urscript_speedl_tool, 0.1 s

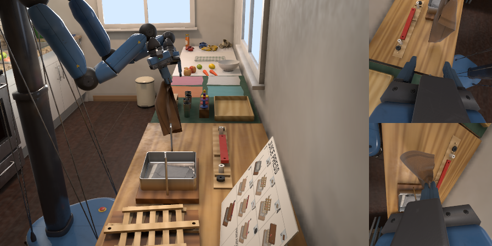R -83 403 1413, 34 94 -4, 86 -29 42, 3. L -72 436 1642, 10 70 -71, -99 9 -5, 70. Base. Camera 709, -1 40 92, 100 3 0

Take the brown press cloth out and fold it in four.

speedl(in_tool([0.001, 0.001, 0.000, 0.05, -0.09, -0.66]), a=5) # right
rq_move(238) # right
speedl(in_tool([-0.005, 0.006, -0.005, -0.05, 0.08, -0.01]), a=5) # left
rq_move(57) # left
set_base([0.000, 0.000, 0.00])
